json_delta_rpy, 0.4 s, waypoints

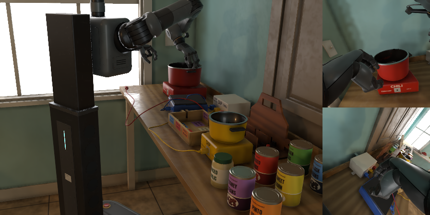R 562 -167 242, 16 -11 -98, -29 -95 6, 31, tips 17 23 124, 26 71 124, 6 71 124, -13 40 67. L 594 158 235, 19 -51 -84, -90 26 -36, 33, tips 17 -22 123, 26 -72 124, 6 -71 124, -13 -40 66. Base. Camera -924 -1166 574, 74 60 -31, 64 -77 1

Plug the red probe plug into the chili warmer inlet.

{"right": {"position": {"x": 0.0, "y": 0.1, "z": 0.0}, "thumb": {"thumb_x": 0.2, "thumb_y": -0.7, "thumb_z": 0.0}, "index": {"index_x": 0.0, "index_y": 0.2, "index_z": 0.0}, "middle": {"middle_x": 0.0, "middle_y": 0.5, "middle_z": -0.3}, "ring": {"ring_x": -0.1, "ring_y": 0.0, "ring_z": -0.2}}, "left": {"position": {"x": 1.2, "y": 35.7, "z": -1.1}, "rotation": {"roll": 3.8, "pitch": 2.5, "yaw": 26.0}, "grip": 0.37, "thumb": {"thumb_x": -0.9, "thumb_y": 1.9, "thumb_z": 0.9}, "index": {"index_x": 0.0, "index_y": -0.5, "index_z": 0.9}, "middle": {"middle_x": 0.0, "middle_y": -1.6, "middle_z": 0.9}, "ring": {"ring_x": 0.0, "ring_y": 0.2, "ring_z": 0.9}}}
